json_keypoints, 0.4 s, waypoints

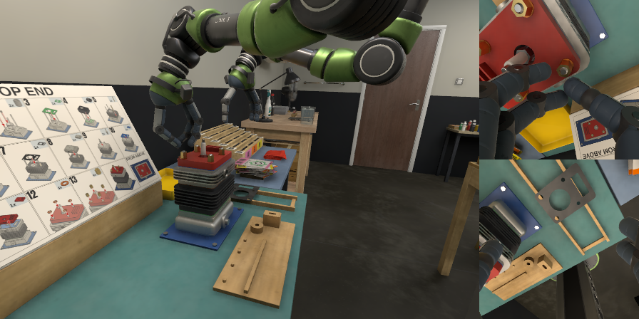R 538 -265 266, 0 0 -100, -44 -90 0, 105, tips 0 -62 146, 12 61 147, -12 61 147. L 583 -15 230, -11 -16 -98, 59 79 -19, 3, tips 0 13 143, 12 -15 146, -12 2 140. Base. Camera 252 468 354, 35 -90 -27, -93 -37 4
{"right": {"points": [538.5, -265.3, 385.7, 565.6, -209.2, 265.5, 510.7, -321.7, 265.8], "thumb": [0.0, -61.7, 145.8], "index": [11.5, 60.5, 146.8], "middle": [-11.5, 60.5, 146.8]}, "left": {"points": [595.7, 3.5, 348.3, 589.6, -6.2, 228.3, 576.2, -24.2, 232.6], "thumb": [0.0, 12.9, 143.0], "index": [11.5, -15.5, 146.4], "middle": [-11.5, 1.6, 140.3]}, "base": [0.0, 0.0, 0.000]}

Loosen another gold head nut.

{"right": {"points": [538.2, -265.5, 385.9, 565.5, -209.1, 265.7, 510.3, -322.1, 266.0], "thumb": [0.0, -62.0, 145.7], "index": [11.5, 60.9, 146.7], "middle": [-11.5, 60.9, 146.7]}, "left": {"points": [532.3, -57.2, 378.5, 549.9, -63.1, 258.8, 519.8, -76.3, 259.6], "thumb": [0.0, 14.9, 145.2], "index": [11.5, -15.7, 146.3], "middle": [-11.5, -14.3, 145.5]}, "base": [0.1, 0.0, 0.000]}
